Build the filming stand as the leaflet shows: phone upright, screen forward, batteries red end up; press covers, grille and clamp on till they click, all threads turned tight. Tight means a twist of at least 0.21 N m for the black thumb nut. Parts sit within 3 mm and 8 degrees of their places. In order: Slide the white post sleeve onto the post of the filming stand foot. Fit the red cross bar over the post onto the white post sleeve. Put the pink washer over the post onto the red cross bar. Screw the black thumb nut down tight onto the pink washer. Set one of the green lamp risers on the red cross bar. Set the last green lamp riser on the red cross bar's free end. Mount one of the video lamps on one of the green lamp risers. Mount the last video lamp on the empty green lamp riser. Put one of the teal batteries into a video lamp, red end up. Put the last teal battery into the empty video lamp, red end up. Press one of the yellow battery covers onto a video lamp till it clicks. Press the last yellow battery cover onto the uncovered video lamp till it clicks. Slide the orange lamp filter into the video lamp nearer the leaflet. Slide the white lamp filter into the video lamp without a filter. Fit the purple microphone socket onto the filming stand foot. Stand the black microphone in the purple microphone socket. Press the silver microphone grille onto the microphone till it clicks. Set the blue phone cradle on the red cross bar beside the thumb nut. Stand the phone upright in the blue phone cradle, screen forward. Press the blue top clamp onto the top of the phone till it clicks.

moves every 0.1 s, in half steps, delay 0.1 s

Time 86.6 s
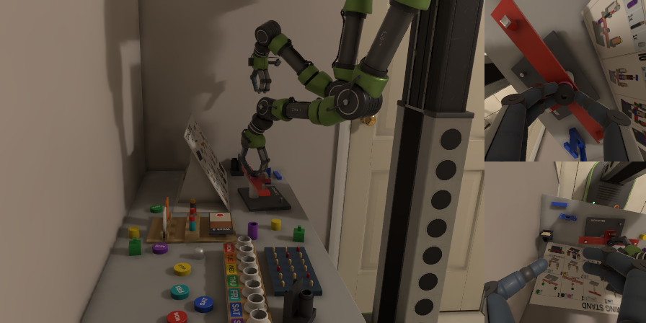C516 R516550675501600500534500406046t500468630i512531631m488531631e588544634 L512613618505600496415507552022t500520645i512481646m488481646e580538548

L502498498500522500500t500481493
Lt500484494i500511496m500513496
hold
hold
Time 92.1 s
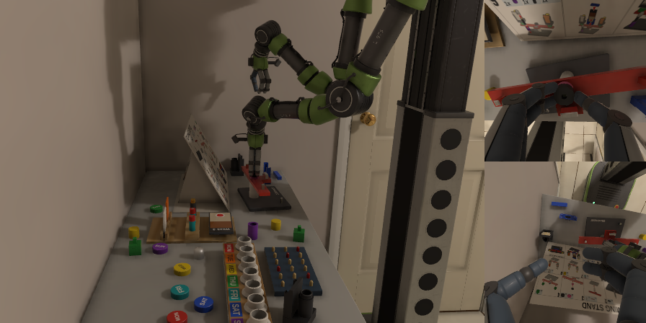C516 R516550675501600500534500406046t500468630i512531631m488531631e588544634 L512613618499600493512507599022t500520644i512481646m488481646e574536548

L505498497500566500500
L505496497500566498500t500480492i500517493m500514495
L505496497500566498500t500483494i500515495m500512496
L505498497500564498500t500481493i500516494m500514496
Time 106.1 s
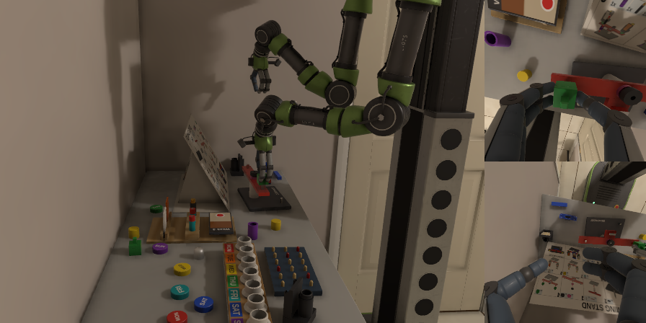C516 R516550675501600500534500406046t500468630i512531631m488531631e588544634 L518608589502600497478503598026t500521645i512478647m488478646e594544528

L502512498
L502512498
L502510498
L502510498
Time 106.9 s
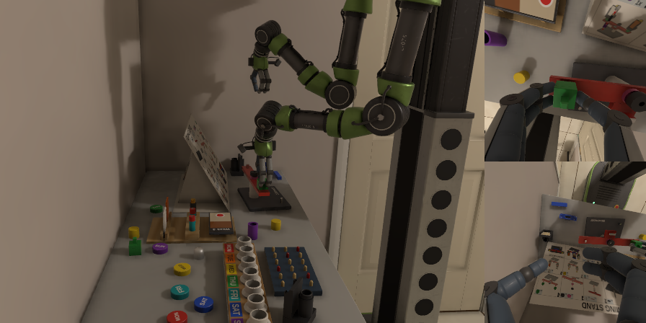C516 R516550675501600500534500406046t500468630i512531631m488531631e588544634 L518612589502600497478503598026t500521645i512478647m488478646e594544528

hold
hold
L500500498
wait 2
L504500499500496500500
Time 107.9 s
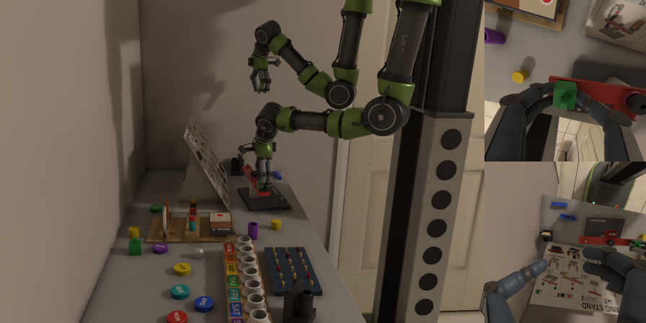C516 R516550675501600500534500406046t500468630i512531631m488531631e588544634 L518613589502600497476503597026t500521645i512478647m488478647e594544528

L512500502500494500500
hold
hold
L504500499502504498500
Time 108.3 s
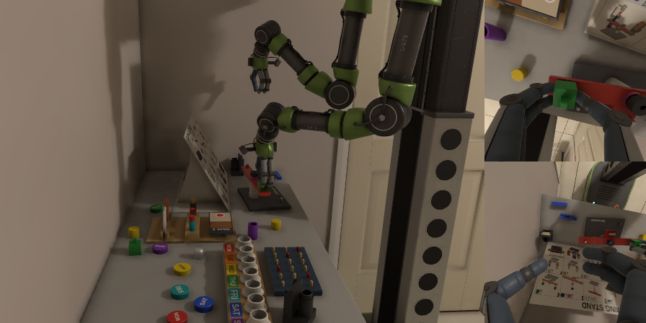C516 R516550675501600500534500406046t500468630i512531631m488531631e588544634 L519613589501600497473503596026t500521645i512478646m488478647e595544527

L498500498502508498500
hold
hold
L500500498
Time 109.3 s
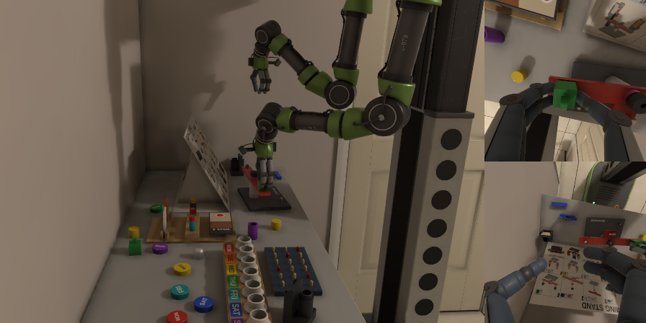C516 R516550675500600500534500406053t500464633i512534634m488535634e588544634 L518613589502600498476502597026t500521645i512478646m488478646e594544528

Rt500471506i500526507m500526507
Ri500514502
Rt500493499i500509499m500509499 Lt500485495
Ri500505499
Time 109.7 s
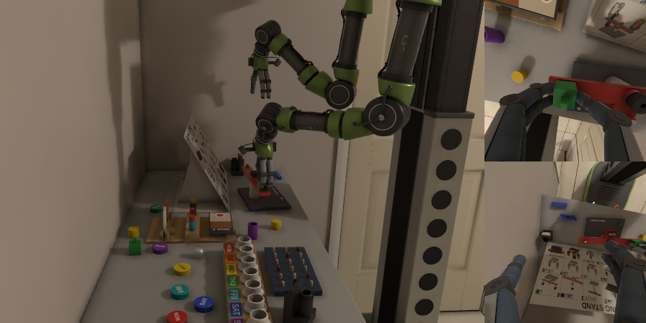C516 R516550675500600500534500406124t500428646i512569647m488569647e588544634 L518613589502600498476502597026t500521645i512478646m488478646e594544527

hold
R497498493t500509500i500491500m500491500 Lt500492498i500507498m500507498
R485498481500498500500t500512500i500488500m500488500 Lt500499500i500501500m500501500
R469498465500494500500t500512500i500489500m500488500 L502490498t500501500i500499500m500498500
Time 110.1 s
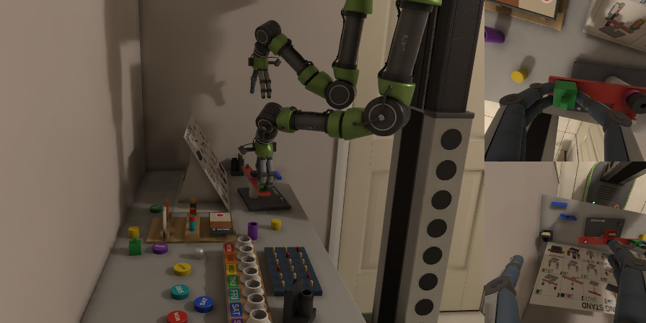C516 R516550675500600500534500406126t500428646i512571647m488571647e588544634 L518613589502600498476502597027t500522645i512478646m488478647e594544527

R454500448500488500500t500511500i500489500m500489500 L502476498t500503500i500497500m500497500
R438500433500476500500t500511500i500489500m500489500 L500454498t500503500i500497500m500497500
R424500417500460500500t500511500i500489500m500489500 L501430496500498502500
R410500404500442502500t500511500i500489500m500489500 L497410479500492500500m500499500
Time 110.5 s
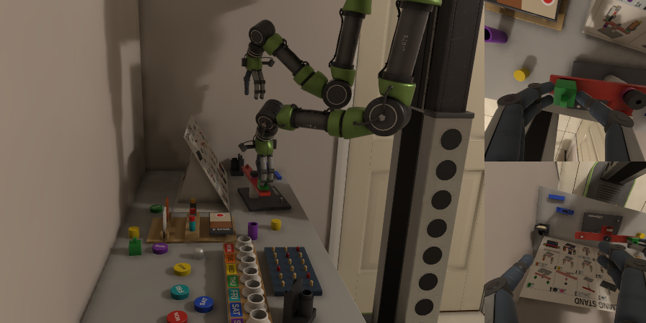C516 R508550667501600500541500409095t500443646i512555647m488555647e583544635 L518609589502600498476502597033t500525645i512475647m488475647e594544527

R402498393498426502500t500511500i500489500m500489500 L493396454500482500500t500501500
R397498388498416502500t500511500i500489500m500489500 L486392425500472500500t500501500
R395498386498410502500t500511500i500488500m500488500 L482398398500464500500t500501500
R397500388498414502500t500511500i500489500m500489500 L479406381500458500500t500501500
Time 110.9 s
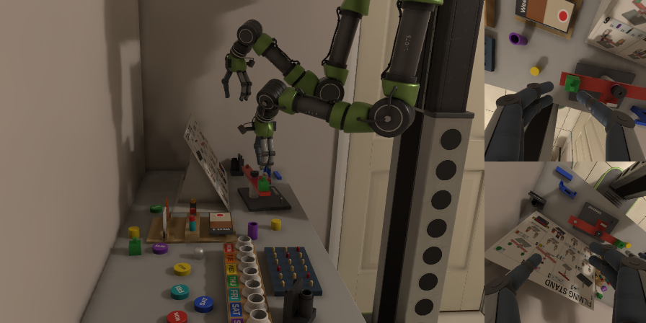C516 R491550650501600500573499432068t500457646i512542647m488542647e575543633 L517592582502600499467502595035t500526645i512474647m488474647e597544525

R400500393498424502500t500506499i500496499m500496499 L476414371500456502500
R409498402498440502500t500503500i500497500m500497500 L475418366500454502500
R420498416500456502500t500505499i500496499m500496499 L473422364500456502500
R436498433500472502500t500513497i500490498m500490498 L474426362500458500500
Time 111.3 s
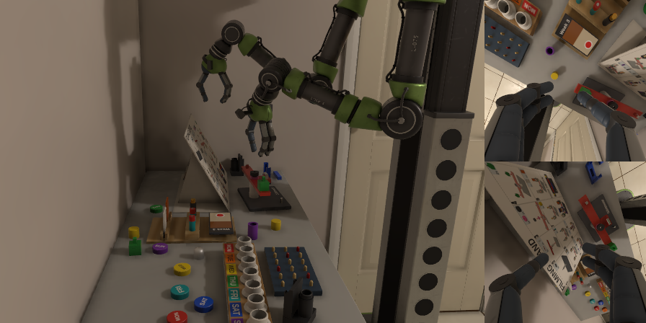C516 R473551631502600500596499473050t500466645i512534646m488533646e563540631 L512576560501600500444501583036t500527646i512474647m488474647e601544523

R453498450t500504500i500497500m500497500 L474428360498462502500
R469498467498494502500t500497501i500501501m500502501 L474430362498466502500
Ri500504501 L475430368498470502500
L477434381498476500500
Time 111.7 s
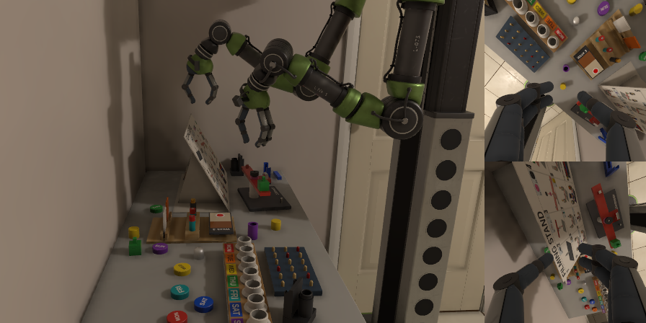C516 R463551621501600501599499485039t500472645i512529646m488529646e555536628 L507564536500600501426500567036t500527646i512474647m488474647e599544522

R502500500500500502500m500501500 L480440397498484500500
L485450419498490500500
L490460440
L494474461
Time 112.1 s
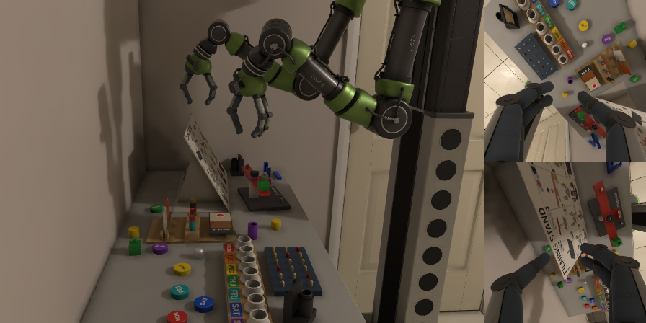C516 R462551620501600500599499486045t500468646i512531646m488531647e555536627 L503553517500600501419500558036t500527646i512474647m488474647e589543520

L497486479
L501494494
hold
hold
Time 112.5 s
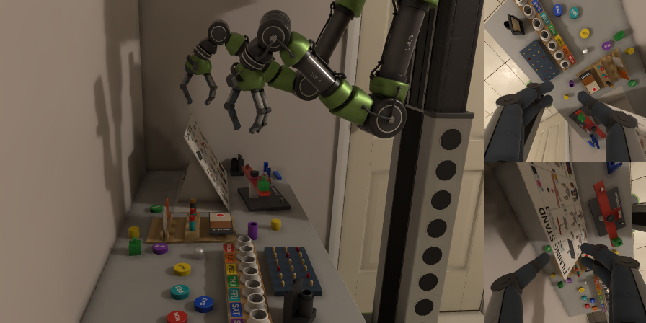C516 R462551620500600500599500486046t500468646i512531646m488531647e555536627 L502550512500600500418500557036t500527646i512474647m488474647e586543519

R502498500
hold
hold
R502498502 L502500502
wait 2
L502498502
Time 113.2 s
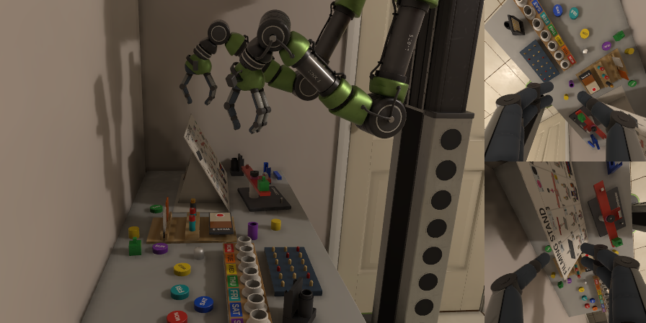C516 R462551620500600500599500486046t500468646i512531646m488531647e555536627 L502550512500600500418500557036t500527646i512474647m488474647e586543519

hold
hold
B501501501
B504507509
B511517523
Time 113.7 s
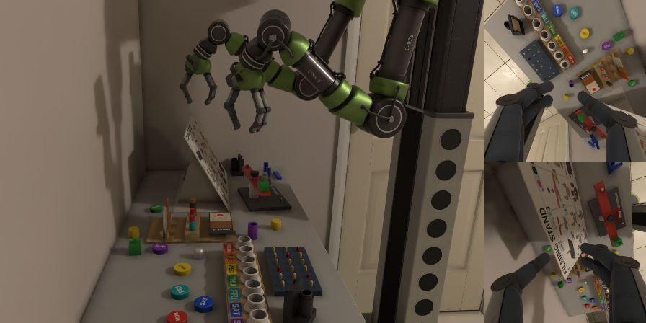C516 R462550620500600500599500486046t500468646i512531646m488531647e555536627 L502550512500600500418500557036t500527646i512474647m488474647e586543518

B519530538
B526540550
B529547558
B530549562
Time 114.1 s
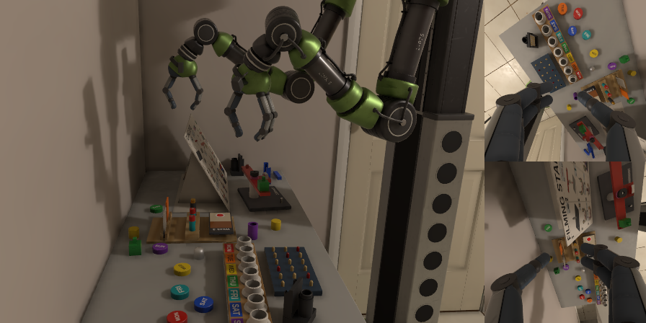C516 R451551585500600500600500498046t500468646i512531646m488531647e543536608 L504549484500600499411500546036t500527646i512474647m488474647e586543503

B529548560
B526543554
B520534543
B513522530
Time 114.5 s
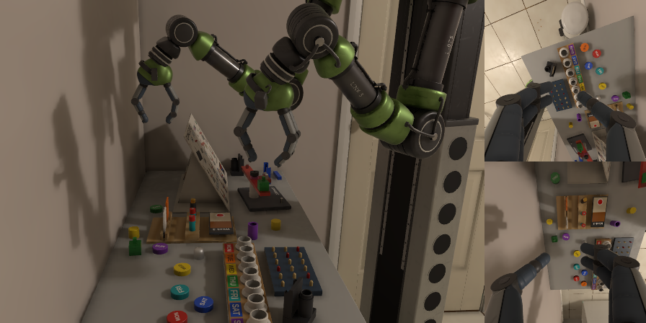C516 R442551532501600501599499516046t500468646i512531646m488531647e530536572 L513550441500600501405500530036t500527646i512474647m488474647e590543476

B506510514
hold
hold
hold
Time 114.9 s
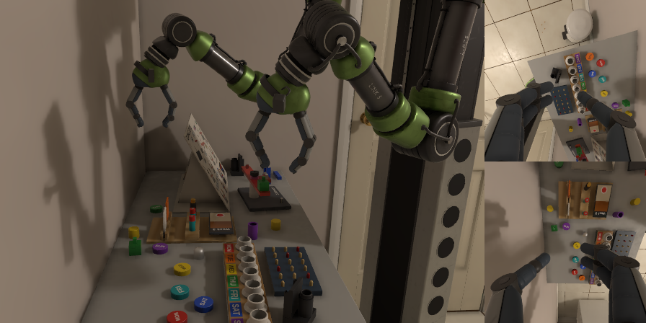C516 R443550523500600500598500520046t500468646i512531646m488531647e527537561 L516550435500600500404500526036t500527646i512474647m488474647e593543469

hold
hold
hold
hold
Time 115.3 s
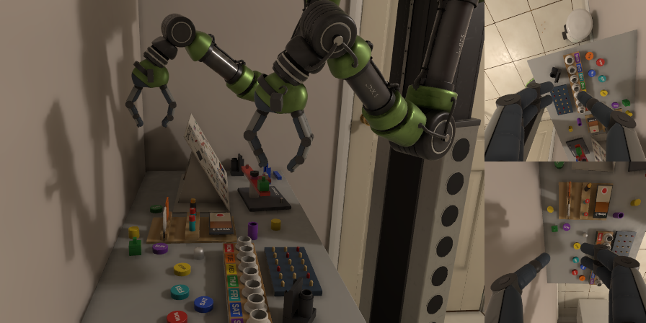C516 R442551523500600500598500520046t500468646i512531646m488531647e527536561 L516550435500600500404500527036t500527646i512474647m488474647e593543469

R503498505
hold
hold
hold
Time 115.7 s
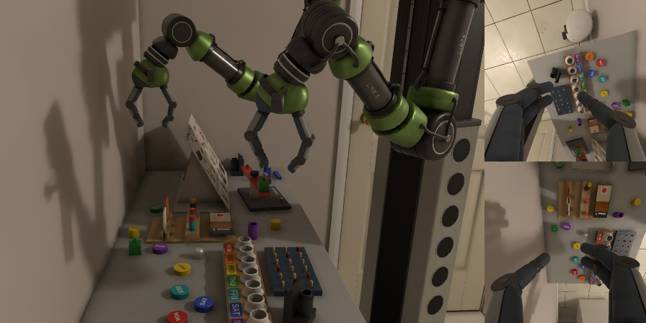C516 R442550523500600500598500520046t500468646i512531646m488531647e527536561 L516550435500600500404500527036t500527646i512474647m488474647e593543469

hold
R502502498 L502502498
R502512500e498514500 L502512500e498514500
R504530503e498532500 L504530503e498532500
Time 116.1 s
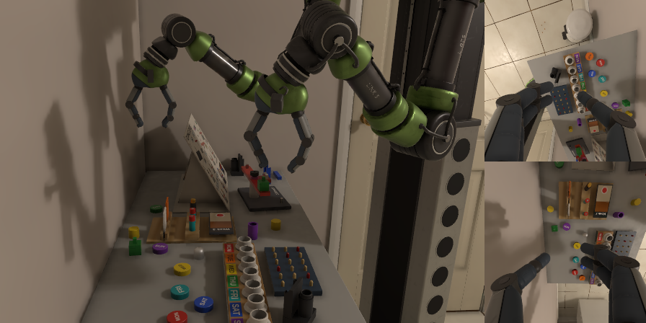C516 R442551523500600500598500520046t500468646i512531646m488531647e527536561 L516550435500600500404500527036t500527646i512474647m488474647e593543469

R504548503e500546500 L504548503e500548500
R502558502e502552500 L502558502e502552502
R500560500e502552500 L500560500e502552502
R502554500e500550500 L502556500e500552500
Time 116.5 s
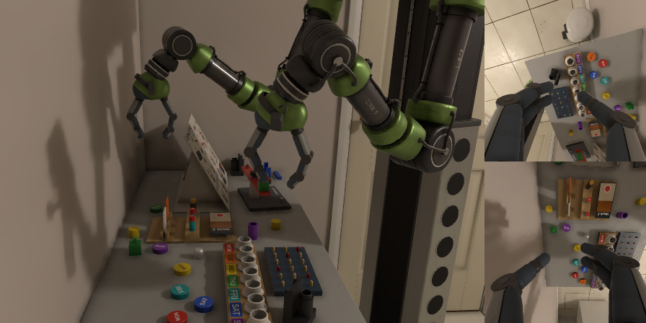C516 R442560523500600500598500520046t500468646i512531646m488531647e527543561 L516559435500600500404500526036t500527646i512474647m488474647e593550469

R502542500e496550497 L502544500e494550497
R502524502e492536497 L504526503e493538495
L502508502
hold
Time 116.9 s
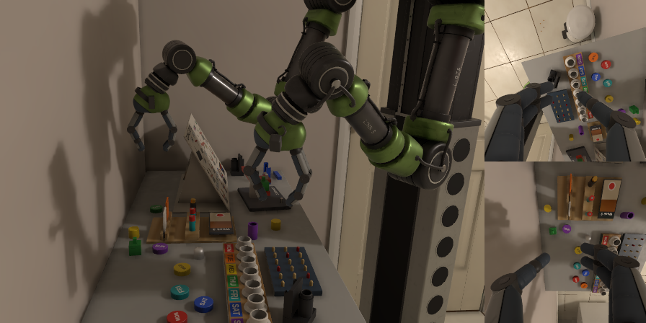C516 R442567523500600500598500520046t500468646i512531646m488531647e527552561 L516566435500600500404500527036t500527646i512474647m488474647e593558469

hold
R504500501
hold
R502500500
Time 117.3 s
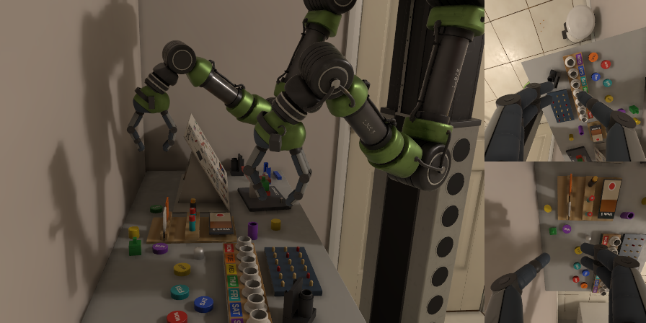C516 R442567523500600500598500520046t500468646i512531646m488531647e527552561 L516566435500600500404500527036t500527646i512474647m488474647e593559469

R498510500 L502500500
R494526499
R490546496
R487564494
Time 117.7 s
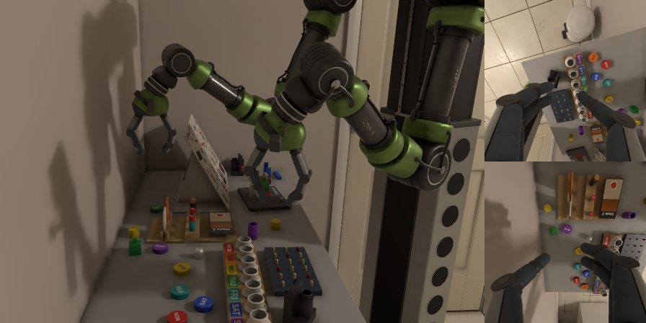C516 R442569523500600500598499520046t500468646i512531646m488531647e527553561 L516566435500600500404500527036t500527646i512474647m488474647e593559469

R481584491
R478602488
R472618485
R470628485
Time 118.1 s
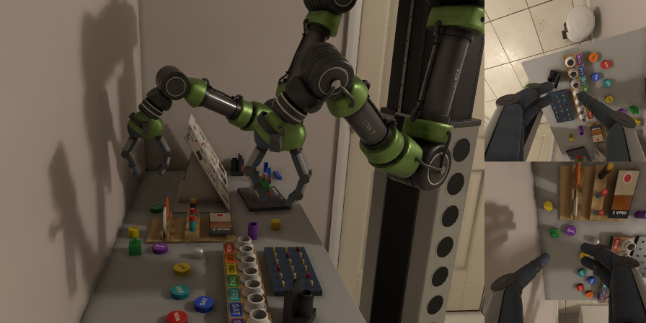C516 R438585521501600500598499520046t500468646i512531646m488531647e529553562 L516566435500600500404500527036t500527646i512474647m488474647e593559469

R470630485
R472624485
R476608488
R479592491
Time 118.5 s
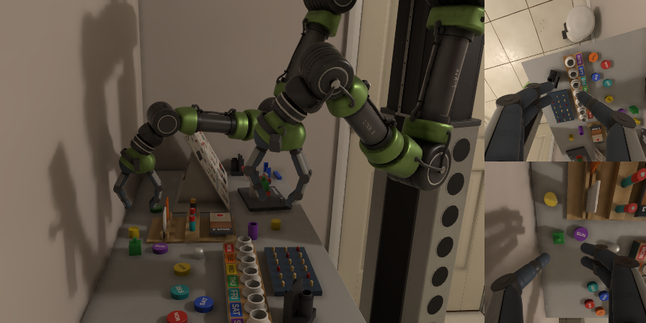C516 R432608518501600501598499520046t500468646i512531646m488531647e527552561 L516566435500600500404500527036t500527646i512474647m488474647e593559469

R483572493
R491554494
R494532497
hold
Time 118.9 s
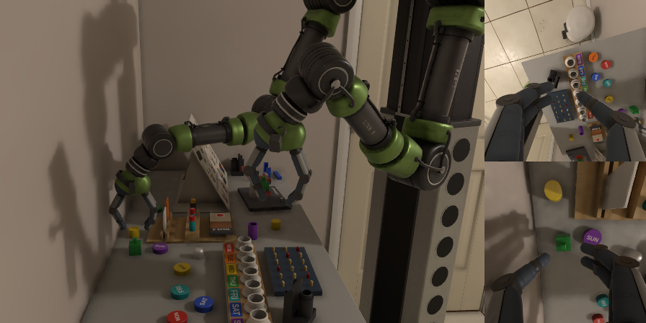C516 R429620517501600500598499520046t500468646i512531646m488531647e523550559 L516566435500600500404500527036t500527646i512474647m488474647e593559469

hold
hold
R502510502500500502500
R500522502
R500536502
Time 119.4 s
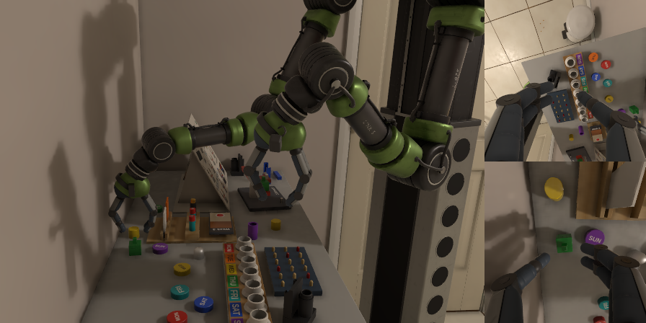C516 R429622517500600500598500520046t500468646i512531646m488531647e522550559 L516566435500600500404500527036t500527646i512474647m488474647e593559469

R498542502
R500544502
R500542502
R502536502
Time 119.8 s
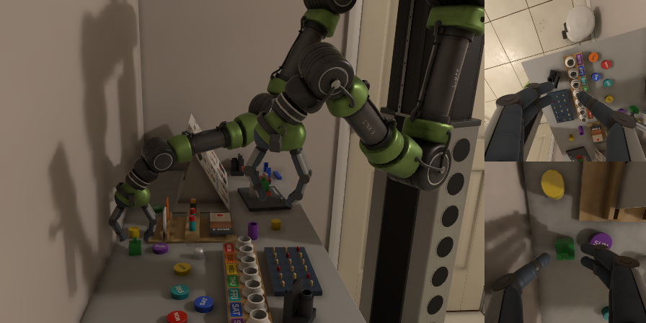C516 R429629517500600500598500520046t500468646i512531646m488531647e520549558 L516566435500600500404500527036t500527646i512474647m488474647e593559469

R504526501
R502514500
hold
hold
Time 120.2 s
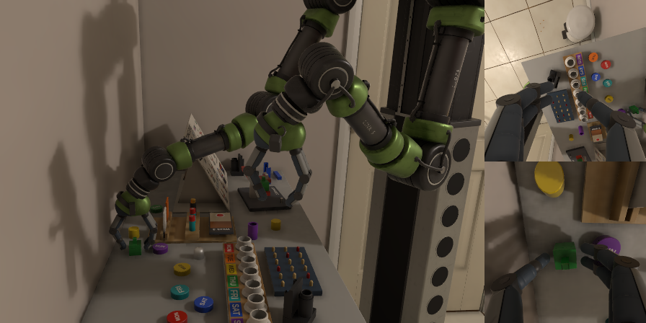C516 R429635517500600500598500520046t500468646i512531646m488531647e518548557 L516566435500600500404500527036t500527646i512474647m488474647e593559469

R502498502500502500500
hold
hold
hold
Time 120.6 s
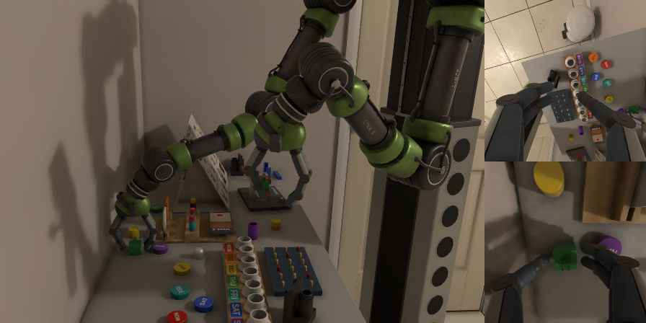C516 R428635517500600500598500519046t500468646i512531646m488531647e518547557 L516566435500600500404500527036t500527646i512474647m488474647e593559469

Rt500504500i500496500m500496500
Rt500505500i500495500m500495500
Rt500505500m500495500
Rt500505500i500495500m500495500
Rt500505500i500495500m500495500
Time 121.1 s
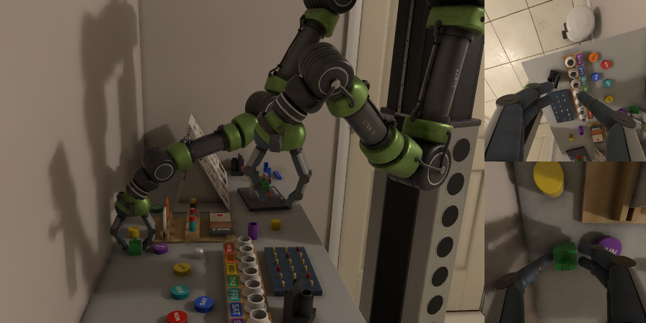C516 R428635517500600500598500519036t500473645i512527646m488526647e518547557 L516566435500600500404500527036t500527646i512474647m488474647e593559469

Rt500505500i500495500m500495500
Rt500505500i500495500m500495500
Rt500503499i500499499m500498499
Rt500509497i500494498m500494498
Rt500514494i500490496m500489496
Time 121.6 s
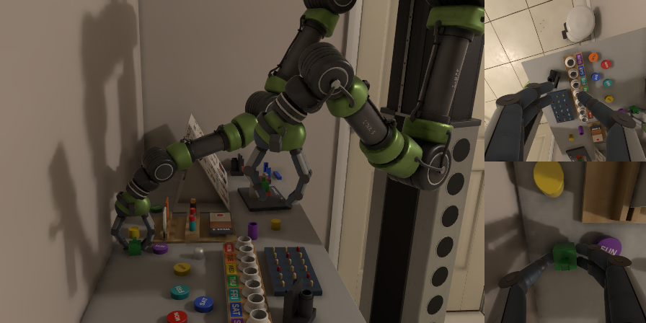C516 R428635517500600500598500519029t500477646i512523647m488523647e518547557 L516566435500600500404500527036t500527646i512474647m488474647e593559469

R502496500t500516494i500488496m500487496 L504498501500502502500
R504482501i500487497 L509498497494506509500
R506464503m500487496 L513498494489514518500
R513440510500504500500 L519500493481526529500
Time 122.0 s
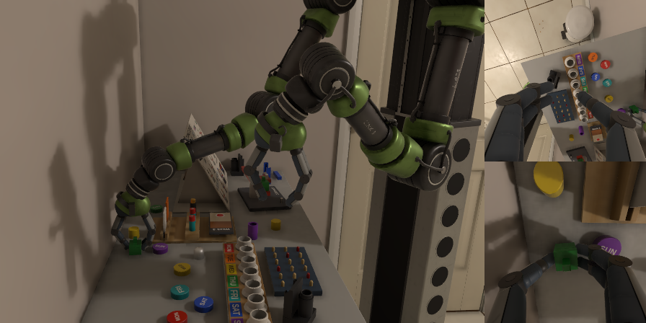C516 R429634517500600500598500519027t500479645i512523646m488523646e519548557 L516566435499600499404499528036t500527646i512474647m488474647e594559469

R523422520500508500500i500487496 L521500493474540536500
R539408537500514500500 L524500492464558537500
R554400553500520500500 L522500491456572535500
R568396570500526500500 L522502491444582531500
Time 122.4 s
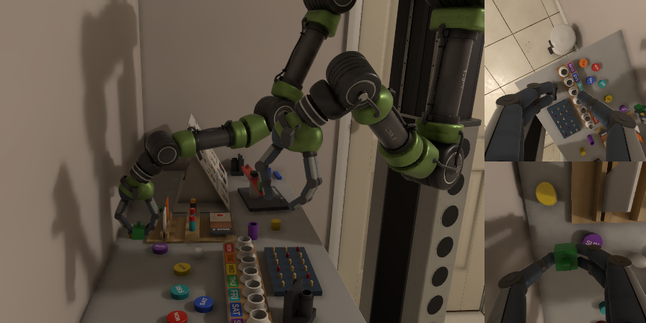C516 R432622520500600500599500515026t500479645i512523647m488523646e526552561 L519566433478597488414487549036t500527646i512474647m488474647e604560476

R578398582500532498500 L519502493435586528500
R583402590500534498500 L517502493425586522500
R586406597500536498500 L517502493420582515500
R585412601500538498500 L515502494416580507500
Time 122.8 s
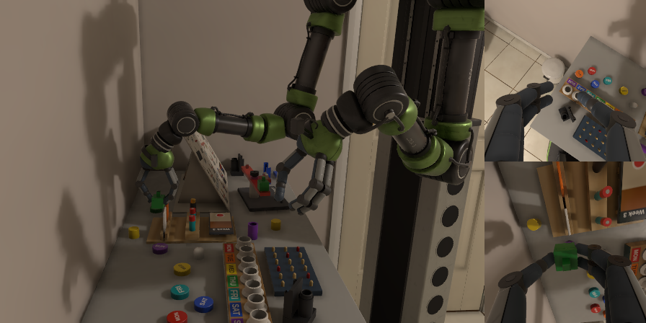C516 R444604533499600500600501497026t500479645i512522647m488523646e540558569 L522566431451583472451501587036t500527646i512474647m488474647e613560484

R586416605500540498500 L515500494411576498500
R586422609500540498500 L513500494409574485500
R585426613500540498500 L513500494410572477500
R583430615501542496500 L513500492412570466500
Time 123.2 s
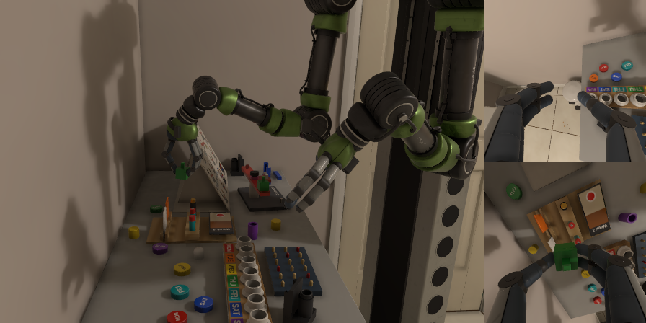C516 R459589551499600499597500474026t500479645i512522647m488523646e554560575 L524566429434564460494549587036t500527646i512474647m488474647e619559489

R580434618503542496500 L513500492416568458500
R579440624502544498500 L513500492417566452500
R577446628500544498500 L511498492417564450500
R576452632500544498500 L513498492418564446500
